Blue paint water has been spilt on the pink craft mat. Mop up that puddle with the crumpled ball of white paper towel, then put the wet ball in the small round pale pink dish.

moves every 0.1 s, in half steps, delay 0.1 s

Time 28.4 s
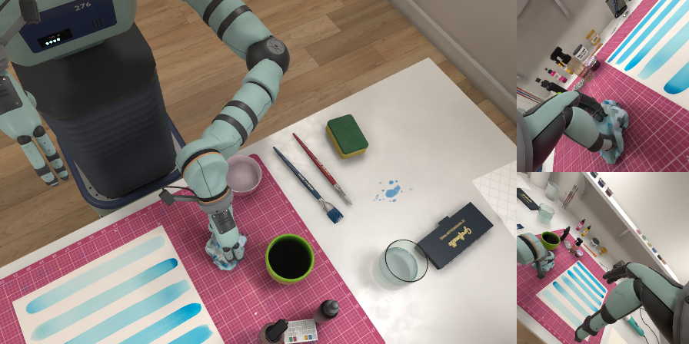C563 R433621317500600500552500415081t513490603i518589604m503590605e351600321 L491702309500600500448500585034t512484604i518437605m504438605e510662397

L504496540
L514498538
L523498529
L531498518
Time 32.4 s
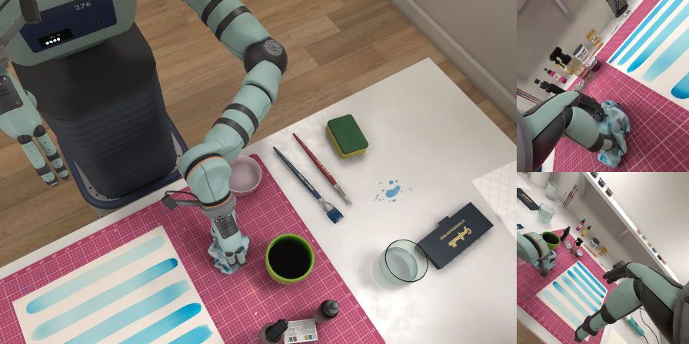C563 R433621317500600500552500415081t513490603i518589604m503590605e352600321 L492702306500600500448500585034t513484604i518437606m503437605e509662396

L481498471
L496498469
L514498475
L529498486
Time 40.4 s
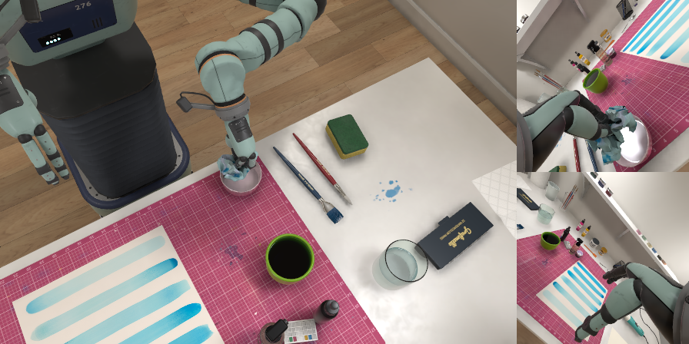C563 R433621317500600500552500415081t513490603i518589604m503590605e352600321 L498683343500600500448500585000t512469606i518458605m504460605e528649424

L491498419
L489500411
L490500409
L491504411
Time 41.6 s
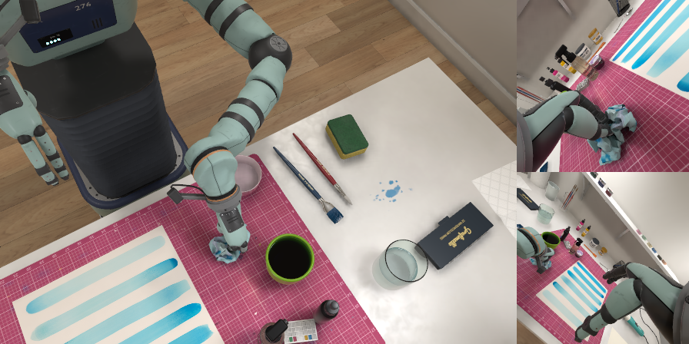C563 R433621317500600500552500415081t513490603i518589604m503590605e351600321 L495701309500600500448500585000t512469606i518458605m504460605e511662399

hold
hold
hold
L489500505t501492498i500504499m500501500
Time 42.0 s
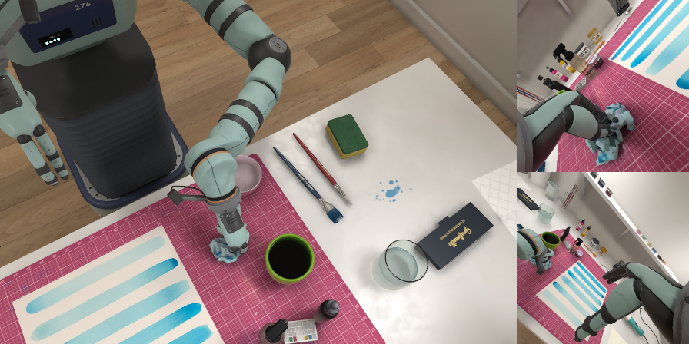C563 R433621317500600500552500415081t513490603i518589604m503590605e351600321 L495702309500600500448500585000t512469605i518458605m504460605e511662399

L479500506t501499499i500496501m500493501
L476498496t501510499i500486501m500487500
L481498485t501516499i500481499m500476501
L496498479t501517500i500481499m500481500
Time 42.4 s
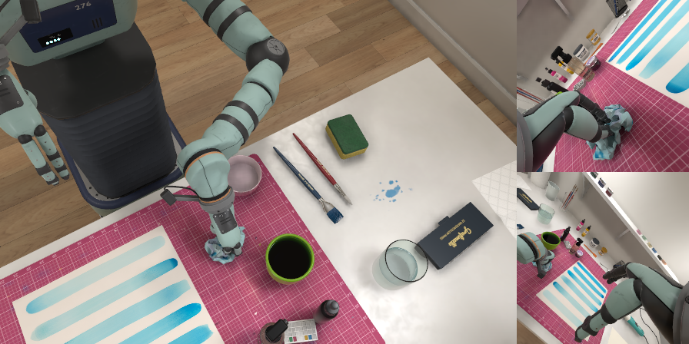C563 R433621317500600500552500415081t513490603i518589604m503590605e352600321 L491702307500600500448500585013t513475605i518450606m503448606e509663396

L511498481i500483498
L521498492t500507499i500488498m500493499
L525498505i500492499m500495500
L521498516i500500501
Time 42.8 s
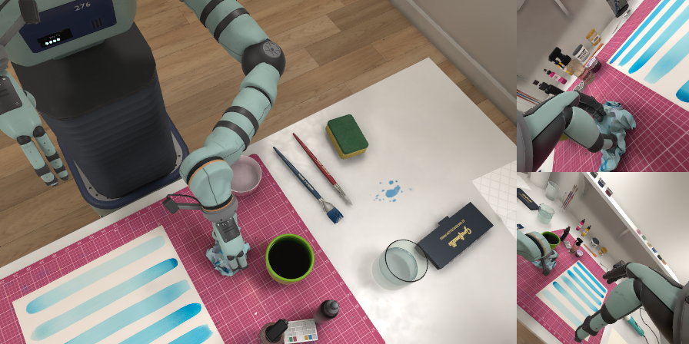C563 R433621316500600500552500415081t513490603i518589604m503590605e352600321 L494702305500600500448500585038t513485604i518433604m504437605e508662395

L512496525t499499500i500500501
L500496527t500494500i500503501m500501500
L487498524
L479498515
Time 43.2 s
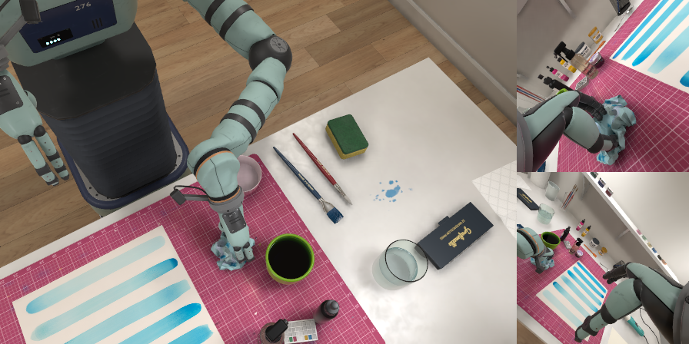C563 R433621317500600500552500415081t513490603i518589604m503590605e351600321 L495702310500600500448500585035t513482604i518434605m504435605e512663400

L472498503
L477496489t500499500i500501500m500501500
L483496479t500499500
L492498475i500501500m500501500
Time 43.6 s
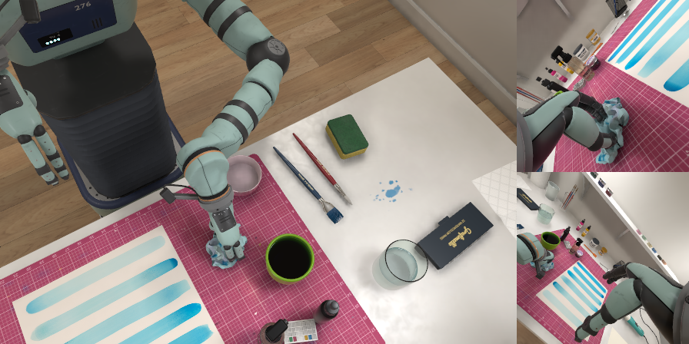C563 R433621317500600500552500415081t513490603i518589604m503590605e351600321 L491702309500600500448500585032t513480604i518435605m504436605e510663398

L503498474t500498500i500501500m500501500
L507496474
L513498476
L516498479m500501500
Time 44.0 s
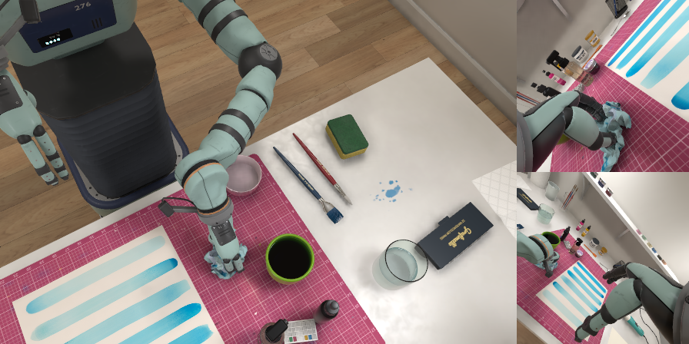C563 R433621317500600500552500415081t513490603i518589604m503590605e351600321 L492702302500600500448500585029t513479604i518436605m504438605e506662394

L519496484t500500501
L523496493t500501501
L524498504m500500501e506492504
L520498517
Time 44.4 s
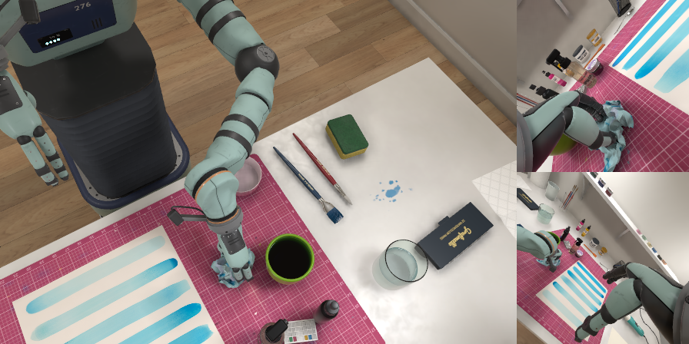C563 R433621317500600500552500415081t513490603i518589604m503590605e351600321 L497702300500600500448500585029t514479605i518436605m504438605e505661392

L514498524
L505498529m500501500
L495498531
L487498527
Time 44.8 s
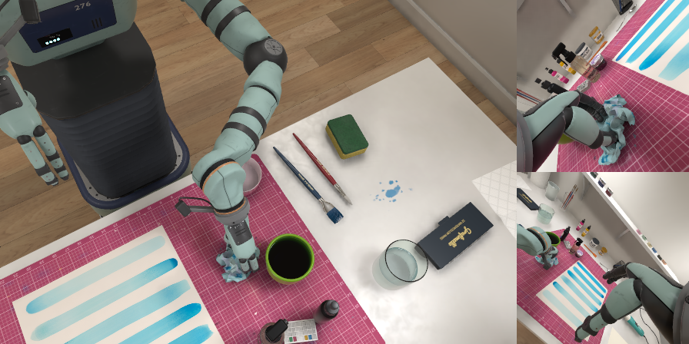C563 R433621317500600500552500415081t513490603i518589604m503590605e351600321 L498702305500600500448500585029t514479605i518436605m504438605e510661397

L480498523
L474498520
L473498518
L474498515
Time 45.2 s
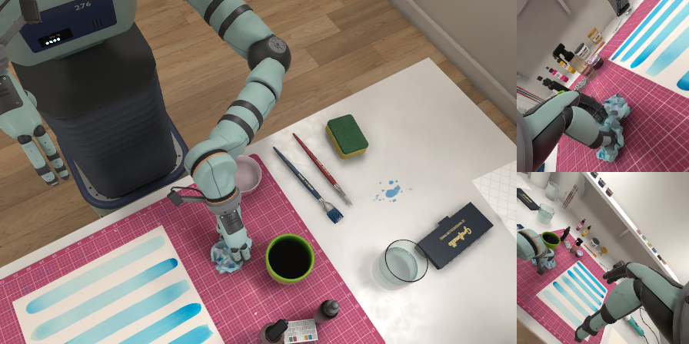C563 R433621317500600500552500415081t513490603i518589604m503590605e351600321 L494702309500600500448500585028t513478604i518436605m504439605e511662398

L474498515
L474498515
L473498518
L473498518
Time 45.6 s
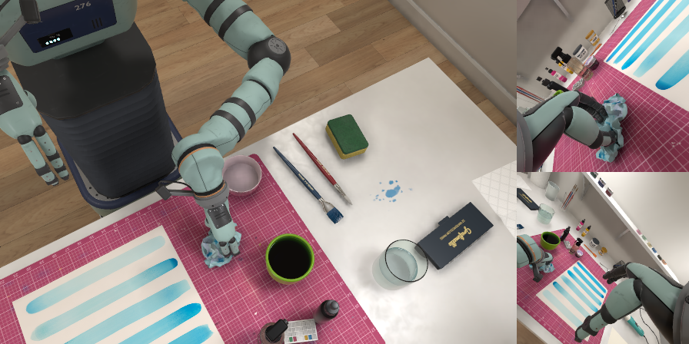C563 R433621317500600500552500415081t513490603i518589604m503590605e351600321 L489702312500600500448500585028t513478604i518436605m504439605e511663399

L475498517
L475498517
L476498519
L478498518
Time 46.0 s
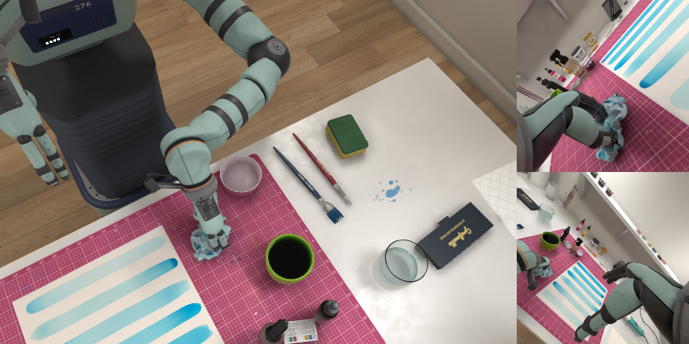C563 R433621317500600500552500415081t513490603i518589604m503590605e351600321 L483702316500600500448500585028t513478604i518436605m504439605e511664399

L479498517
L488498513
L496498506
hold
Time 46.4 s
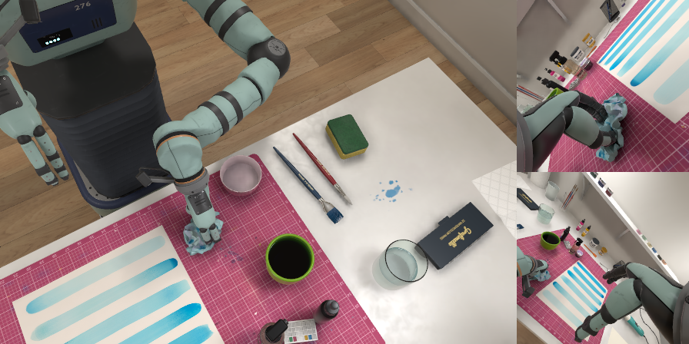C563 R433621317500600500552500415081t513490603i518589604m503590605e351600321 L480702318500600500448500585028t513478604i518436605m504439605e511664399

hold
Lt500498499i500502500m500502499
Li500503500
hold
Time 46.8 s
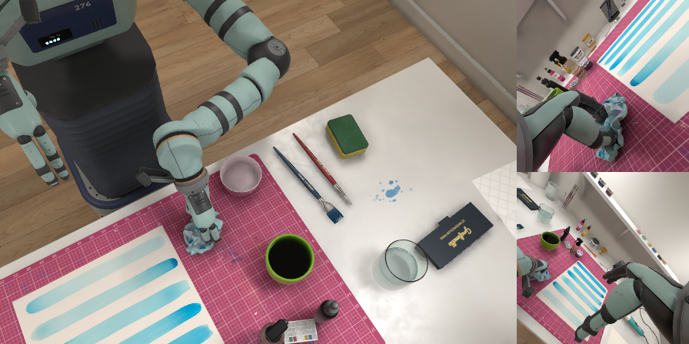C563 R433621317500600500552500415081t513490603i518589604m503590605e351600321 L480702318500600500448500585026t513477604i518437605m504440605e511664399

L498496501m500501500
L499490503t500499500
L500482504
L504468507
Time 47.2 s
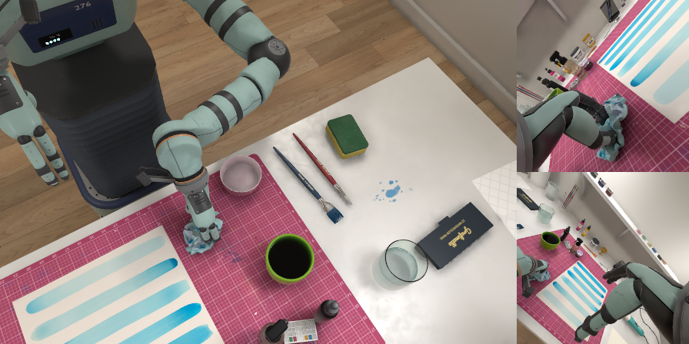C563 R433621317500600500552500415081t513490603i518589604m503590605e351600321 L480701318500600500448500585024t513476604i518439605m504441605e511664399

L504452509t500499500
L509436518i500501500
L515422530
L528428547t499499501i500503501m500504501
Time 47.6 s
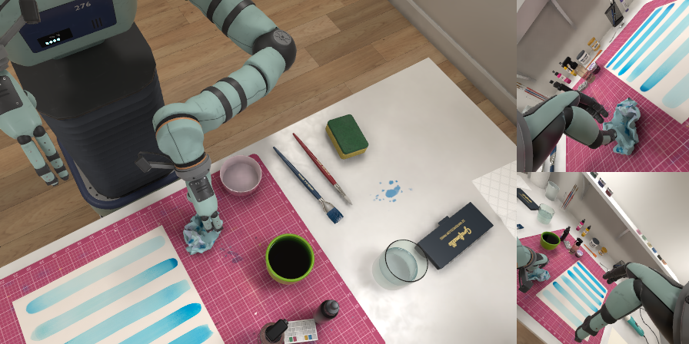C563 R433621317500600500552500415081t513490603i518589604m503590605e351600321 L482687322500600500448500585022t513475604i518440605m504441605e515656401

L541456569i500504501
L552482581t500498500i500504500m500504500
L554500587t500496500i500506500m500505500
L546506575i500506500m500505500
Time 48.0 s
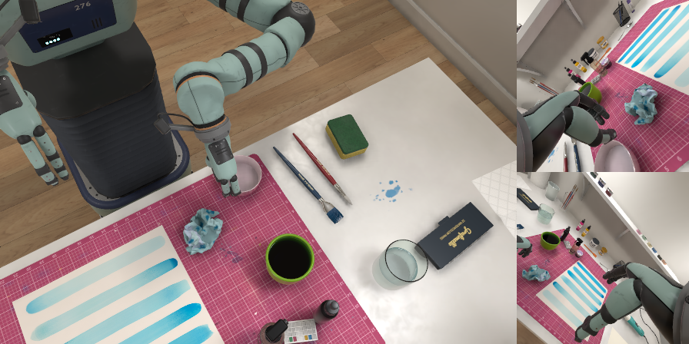C563 R433621317500600500552500415081t513490603i518589604m503590605e351600321 L492682338500600499448501585016t513474604i518444605m504446605e525652417

L525502541t500497500i500506500m500505500
Lt500497500i500506500m500505500
Lt500496500i500506500m500505500
L498496501500500500500i500506500m500505500
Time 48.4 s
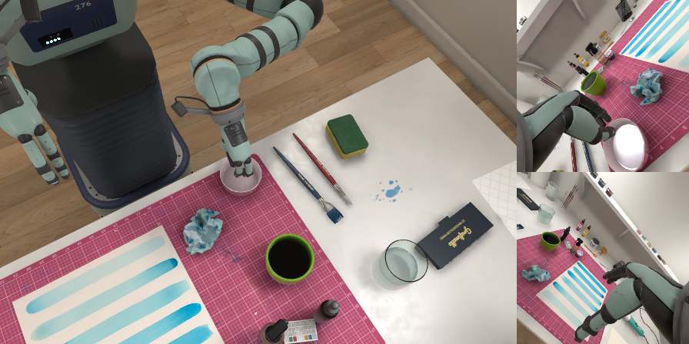C563 R433621317500600500552500415081t513490603i518589604m503590605e351600321 L496683343500600500448500585005t513470604i518451606m504452605e527652423

L499496503t500496500i500507500m500505500
L498498501t500502500i500501500m500497500
L488498486500506500500t500509500i500488500m500490500
L477498467500512500500t500515500i500484500m500484500
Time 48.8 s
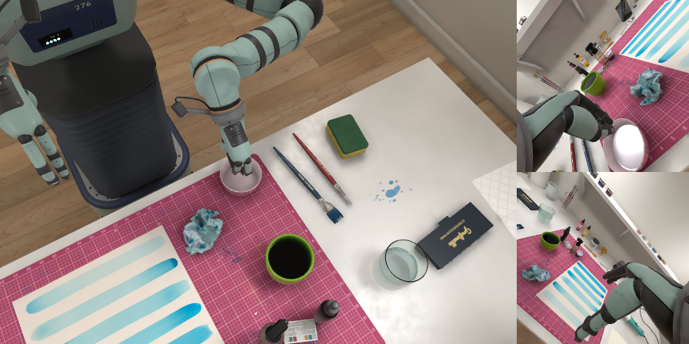C563 R433621317500600500552500415081t513490603i518589604m503590605e351600321 L495683342500600500449500586005t513470604i518454606m504451605e527652422

L466500450500518500500t500514500i500485500m500486500
L461502439500524500500i500491499
L457502436499526498500
L457506436499526498500
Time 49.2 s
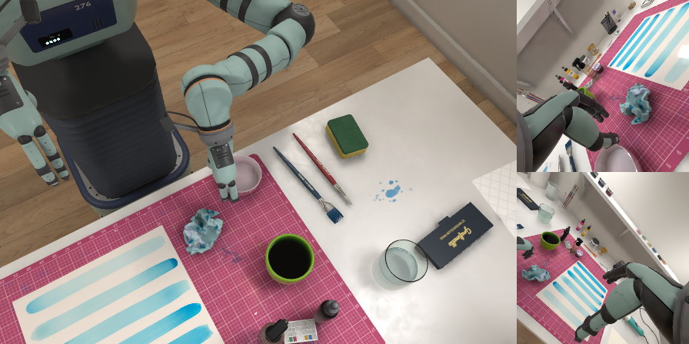C563 R433621317500600500552500415081t513490603i518589604m503590605e352600321 L487684329500600500464500593032t513483604i518439605m504438605e521656411

L459520440498526501500i500499500
L465534448498526501500
L477546467498526501500
L488550484497526499500
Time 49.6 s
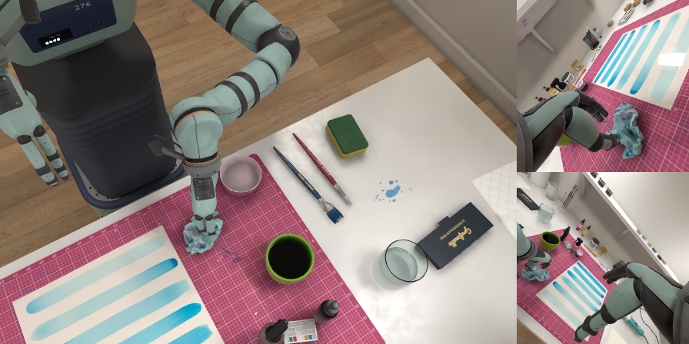C563 R433621317500600500552500415081t513490603i518589604m503590605e351600321 L480690318500600501481499598034t513484604i518438605m504437605e516660403

L496546496497526499500
L498536501500524500500
L499528503500520500500
L501522502498516501500
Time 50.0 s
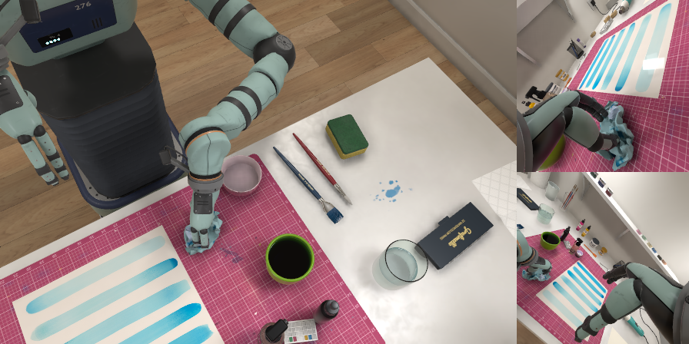C563 R433621317500600500552500415081t513490603i518589604m503590605e351600321 L480701317500600500502500600034t513484604i518438605m504437605e514667405

L510510497500510500500
L521502494
L530500492500500500500t499500500
L535500489i500499500
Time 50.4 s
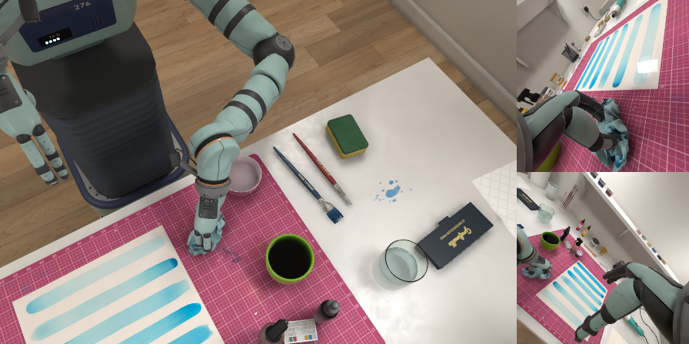C563 R433621317500600500552500415081t513490603i518589604m503590605e351600321 L483702315500600500507500600034t513484604i518438605m504438605e514668406

L539500489m499499500
L544500489
L543500488
L541500488t498500500
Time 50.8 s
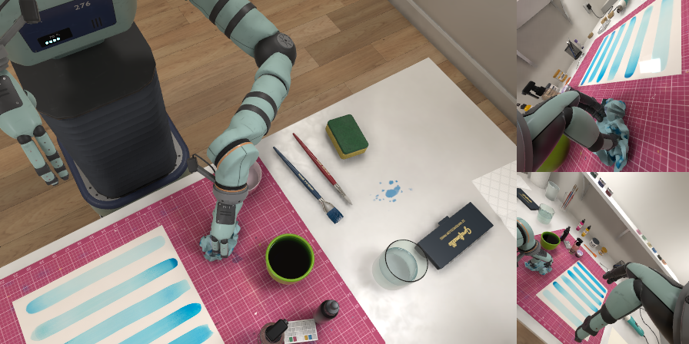C563 R433621317500600500552500415081t513490603i518589604m503590605e352600321 L491702313500600500507500600034t513484604i518437605m503438605e515667406

L536500487
L530500483
L521500479i500499501
L512500479t498499500
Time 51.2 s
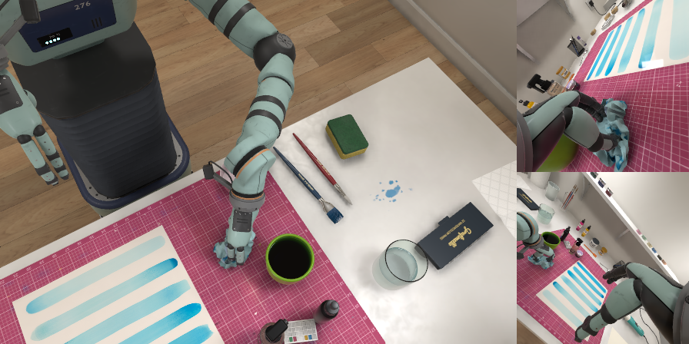C563 R433621317500600500552500415081t513490603i518589604m503590605e352600321 L498702308500600500506500600035t513485605i518438605m503438605e513666403

L502500481m500499501
L492500484m501499501
L487500488
L484500495i500496500
